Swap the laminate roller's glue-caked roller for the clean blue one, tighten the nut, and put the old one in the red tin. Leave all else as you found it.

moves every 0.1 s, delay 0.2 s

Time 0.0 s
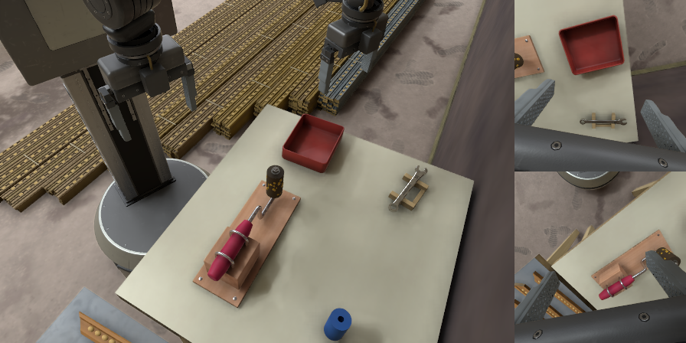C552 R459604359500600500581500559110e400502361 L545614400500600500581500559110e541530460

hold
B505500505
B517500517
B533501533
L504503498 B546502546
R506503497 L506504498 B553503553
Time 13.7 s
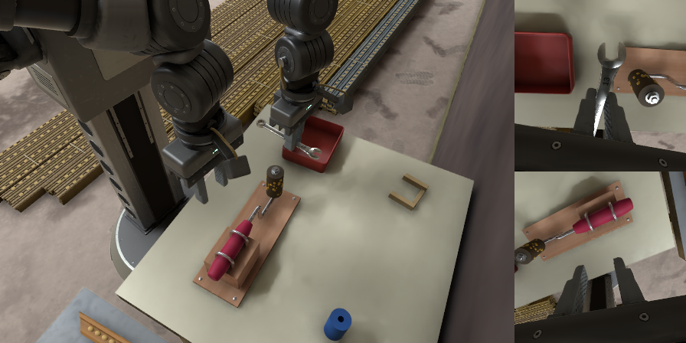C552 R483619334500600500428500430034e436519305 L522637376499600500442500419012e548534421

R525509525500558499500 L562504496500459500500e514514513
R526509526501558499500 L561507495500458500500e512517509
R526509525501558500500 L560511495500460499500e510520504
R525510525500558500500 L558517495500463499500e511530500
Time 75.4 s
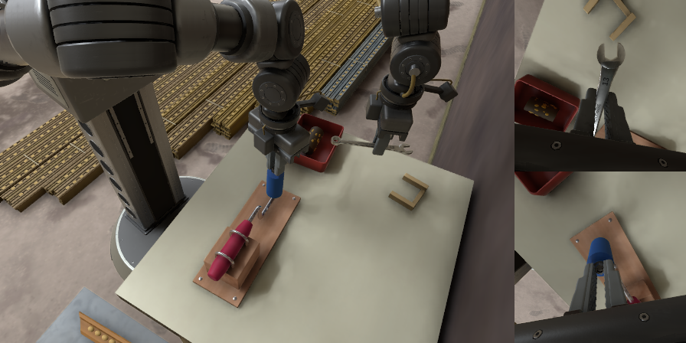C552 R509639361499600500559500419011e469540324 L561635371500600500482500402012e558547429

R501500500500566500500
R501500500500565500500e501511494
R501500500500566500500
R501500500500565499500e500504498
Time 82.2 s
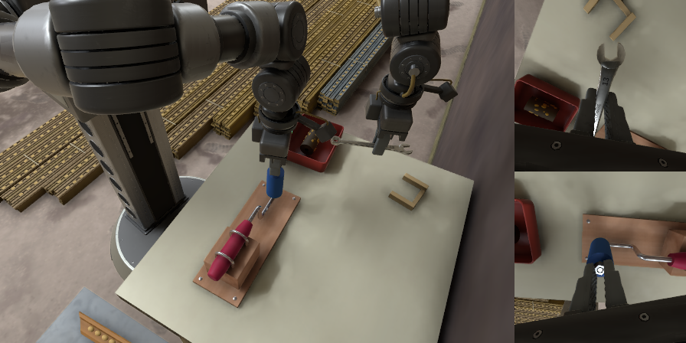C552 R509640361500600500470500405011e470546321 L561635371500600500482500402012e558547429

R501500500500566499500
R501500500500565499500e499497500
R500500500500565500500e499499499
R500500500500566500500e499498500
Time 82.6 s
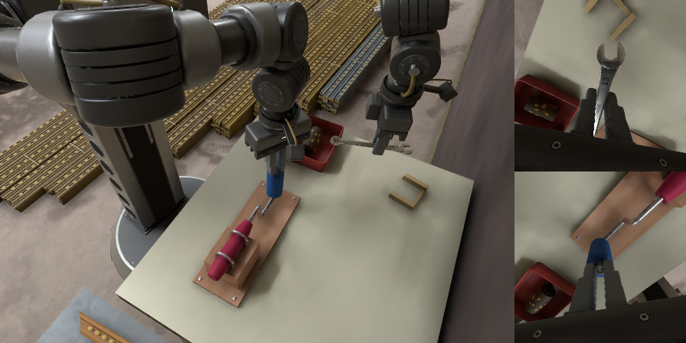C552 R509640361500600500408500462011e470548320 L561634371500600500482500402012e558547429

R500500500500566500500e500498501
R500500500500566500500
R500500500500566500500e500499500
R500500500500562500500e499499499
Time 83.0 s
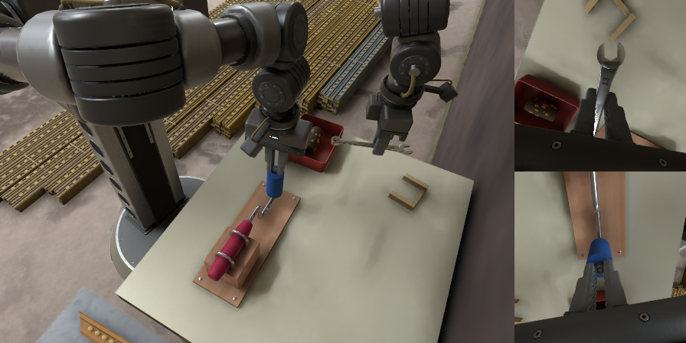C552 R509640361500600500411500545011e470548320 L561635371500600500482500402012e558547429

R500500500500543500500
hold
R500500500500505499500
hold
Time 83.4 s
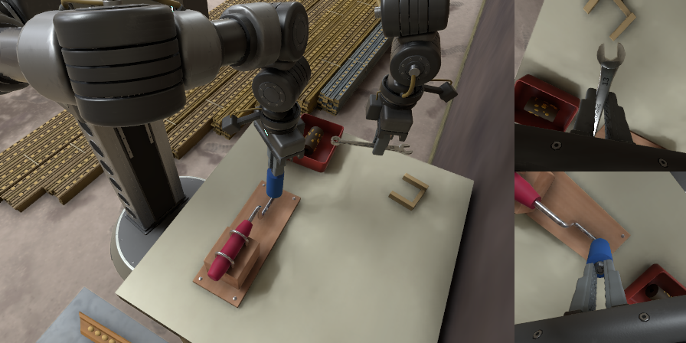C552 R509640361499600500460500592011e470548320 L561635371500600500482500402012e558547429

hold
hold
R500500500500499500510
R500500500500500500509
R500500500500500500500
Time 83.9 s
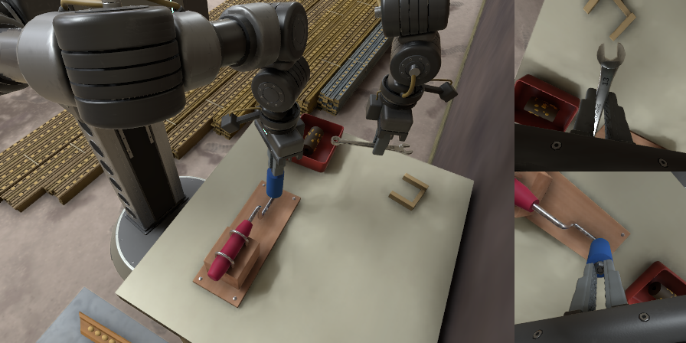C552 R509640361500600500462500592011e470548320 L561635371500600500482500402012e558547429

hold
R500500500500487500500
R500500500500464500500e499491503
R500499500500444500500
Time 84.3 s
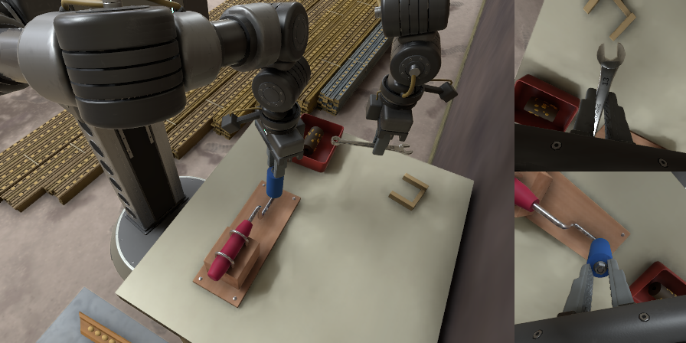C552 R509640361500600500461500592020e470548320 L561635371500600500482500402012e558547429

R500499500500435500500
R500500500500434500500e498486507
R499500500500434500500
R500500500500433500500
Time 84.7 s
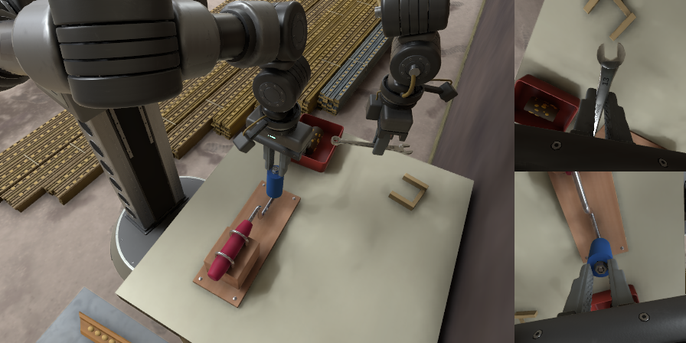C552 R510640361500600500410500544020e470545322 L561635371500600500482500402012e558547429

R500499501500434500500e499485509
R500499500500434500500
R500499500500433499500
R499500500500433500500e498486510
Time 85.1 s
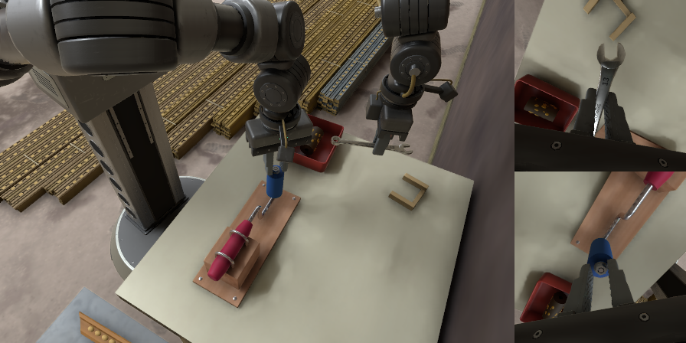C552 R510640361500600500408500460020e469540325 L561635371500600500482500402012e558547429

R499500500500434500500
R500500500500434500500
R500500500500434499500
R500500500500434500500e499494505
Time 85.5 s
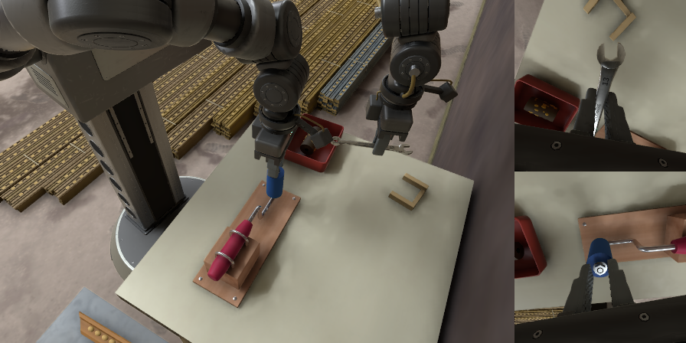C552 R509640361500600500471500404020e469534329 L561635371500600500482500402012e558547429

R500500500500434500500e500500500
R500500500500434500500
R500500500500434500500e500501498
R500499500500434500500
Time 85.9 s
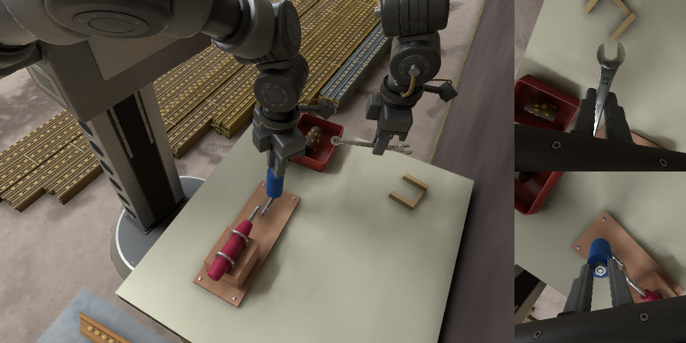C552 R509640361500600500555500417020e468532331 L561635371500600500482500402012e558547429

R500500500500433500500e500504496
R500499499500434500500
R499500500500434500500e500503496
R500499500500434500500
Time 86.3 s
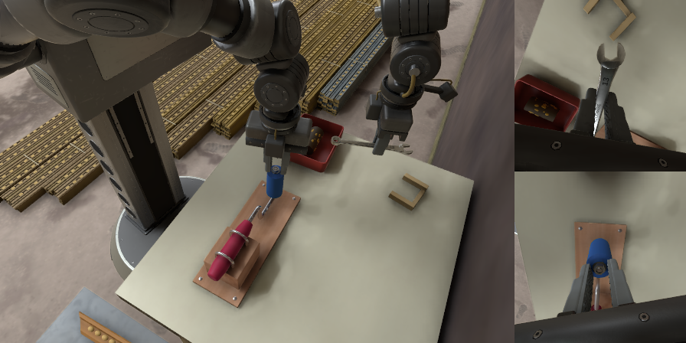C552 R510640361500600500599500489020e468532332 L561635371500600500482500402012e558547429

R499500501500433500500
R500500500500447500500
R500500500500470500500
R500500500500490500480
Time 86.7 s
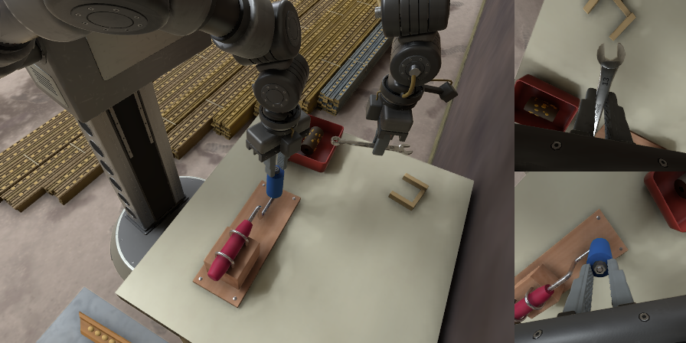C552 R509640361500600500573500568020e468531332 L561635370500600500482500402012e558547429

hold
hold
hold
hold
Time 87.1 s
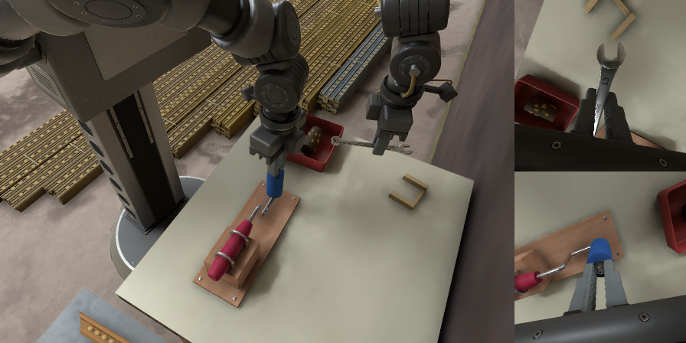C552 R509640361500600500561500579012e468530333 L561635370500600500482500402012e558547429

hold
R500500500500513500500
R500500500500536500500
R500500500500556500500
R500500501500564500500
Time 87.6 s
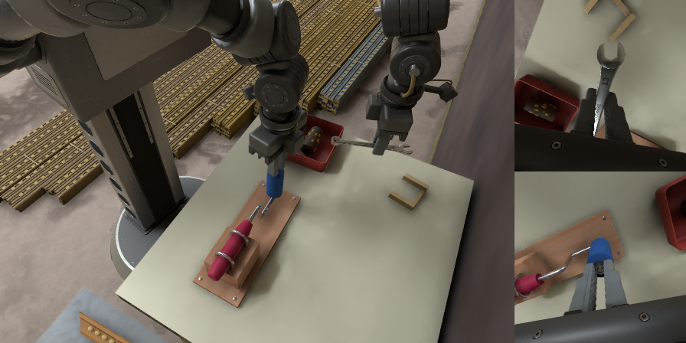C552 R509640361500600500569500572011e468530333 L561635371500600500482500402012e558547429

R500500501500566499500
R500500501500566499500
R500500501501566499500
R501500501501566500500e500512490
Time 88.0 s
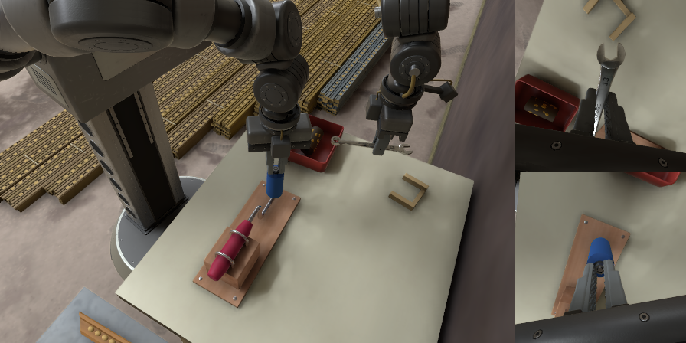C552 R509640361500600500600500498011e469535329 L561635370500600500482500402012e558547429

R501500501500566500500
R501500501500567500500
R501500500500566499500
R501500500500566499500
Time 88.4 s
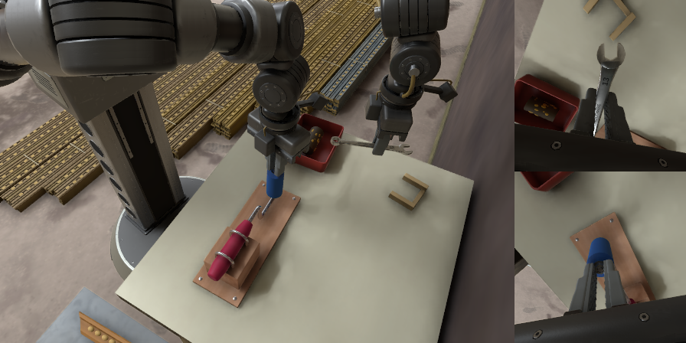C552 R509640361499600500563500422011e469540325 L561635370500600500482500402012e558547429

R501500500500566499500
R501500500500567500500e501512494
R501500500500566500500
R501500500500566500500e501504499
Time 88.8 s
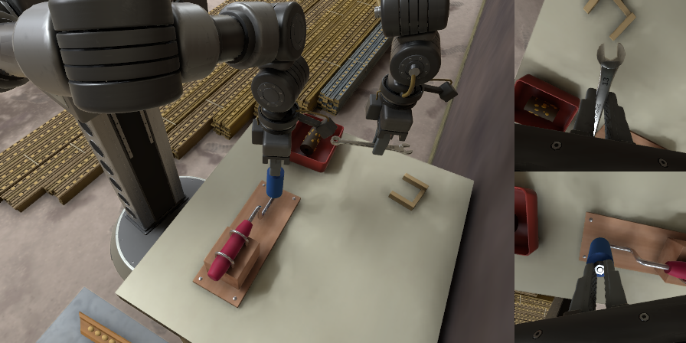C552 R509640361500600500482500402011e469546321 L561635371500600500482500402012e558547429

R501500500500566499500e500501499
R501500499500567500500
R501500499500566500500e499499499
R501500499500566500500
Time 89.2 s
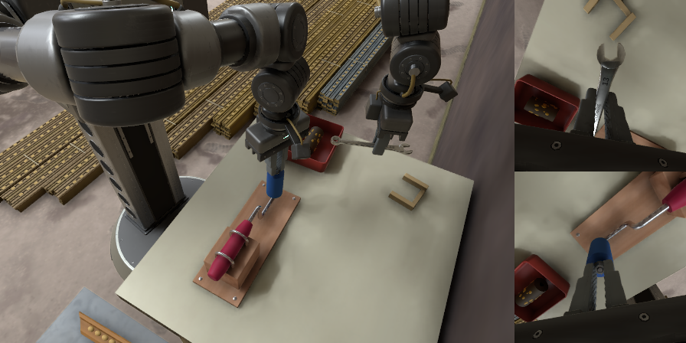C552 R509640361500600500413500451011e470548320 L561634371500600500482500402012e558547429

R501500499500567500500e499494502
R500500499500566500500
R500500499500566500500e500499500
R500500499500567500500e500498501
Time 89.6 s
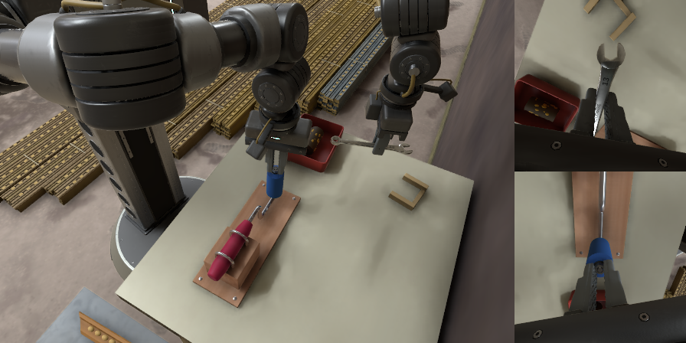C552 R509640361500600501406500535011e470549320 L561635371500600500482500402012e558547429

R500500499500553500500
R500500499500530500500
hold
hold
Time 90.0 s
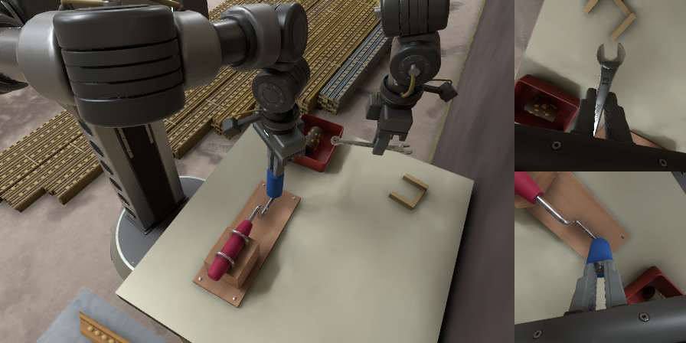C552 R510640361500600500457500590011e470548320 L561635371500600500482500402012e558547429

hold
R500500500500500500510
R500500500500500500509
hold
R499500500
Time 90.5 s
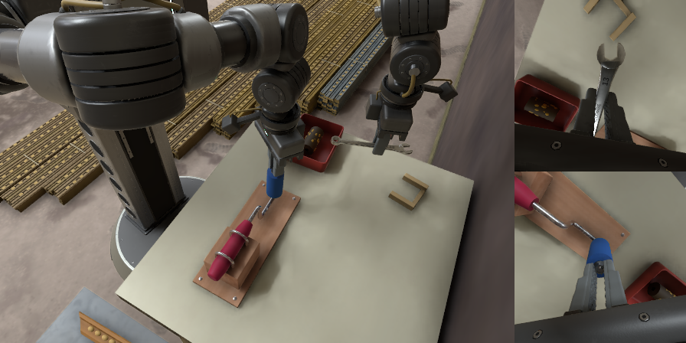C552 R510640361500600500461500592012e470549320 L561635371500600500482500402012e558547429

R499500500500487500500
R499500500500465500500
R500499500500446500500e499487506
R500499500500438500500
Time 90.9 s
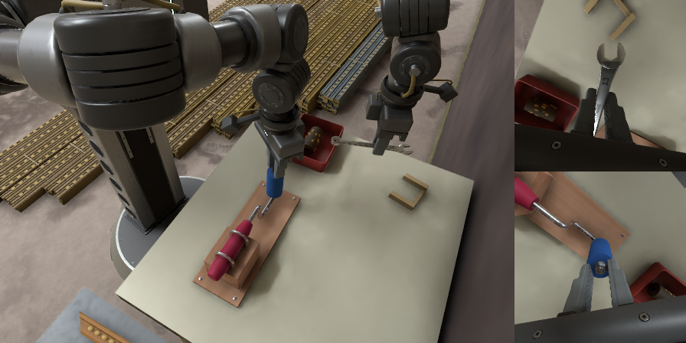C552 R509640361500600500457500590020e470549320 L561635371500600500482500402012e558547429

R500499500500437500500
R500500501500437500500e499486508
R500500500500436499500
R500500500500435499500
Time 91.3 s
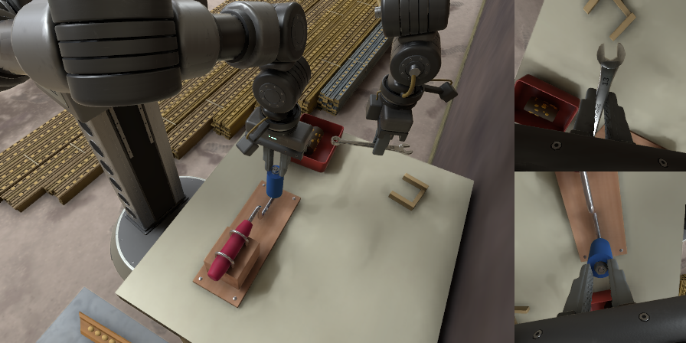C552 R509640361500600500407499537020e469544322 L561635371500600500482500402012e558547429

R499499500500436500500
R499499500499436500500e499485511
R500500500500437500500
R500500500500437500500
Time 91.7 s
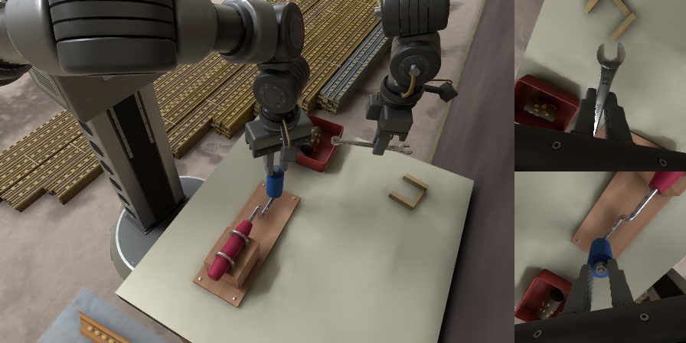C552 R509640361500600500411500454020e469539325 L561635371500600500482500402012e558547429

R500500500500437500500e499487511
R500500500500436499500
R500500500500436499500e499494505
R499500500500437500500
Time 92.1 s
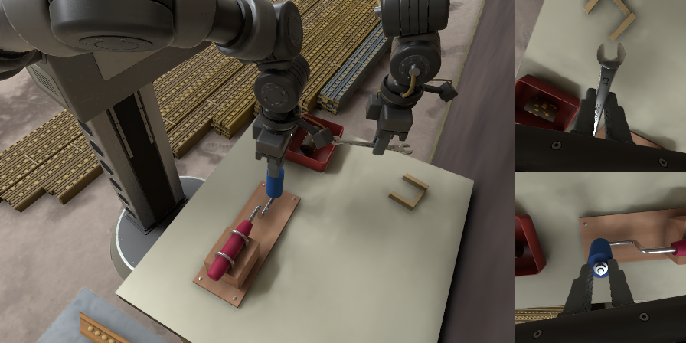C552 R509640361500600500474500404020e469534329 L561635371500600500482500402012e558547429

R500499500500437500500e500502498
R500499500500436500500
R500500500500436500500e500502497
R500500500500437500500
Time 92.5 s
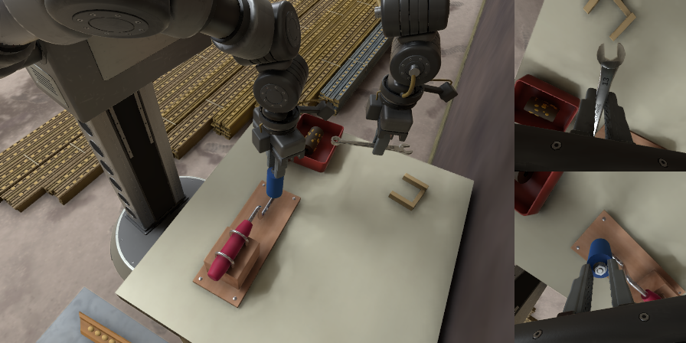C552 R509640361500600500554500416020e468532331 L561635371500600500482500402012e558547429

R500500500500449500500e500501499
R500499500500471500500
R499500500500490500480
hold
